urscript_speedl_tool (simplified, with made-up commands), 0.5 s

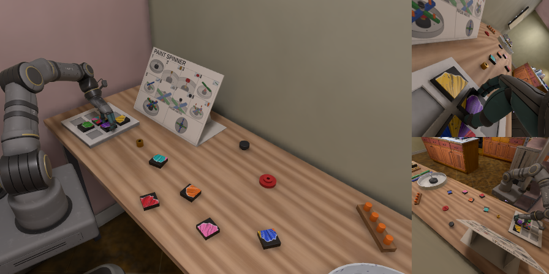R -375 683 992, -3 100 -2, 73 0 -68, 50, tips 12 8 105, 17 70 105, 4 71 106. Base. Camera 1556, 1 60 80, 100 -2 0

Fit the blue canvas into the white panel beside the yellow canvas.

speedl(in_tool([0.000, 0.084, -0.052, -0.01, 0.00, -0.11]), a=5)
rq_move(96)
set_thumb([0.000, 0.002, 0.000])
set_index([0.000, 0.000, 0.000])
set_middle([0.000, 0.000, 0.000])
set_base([0.000, 0.000, 0.000])
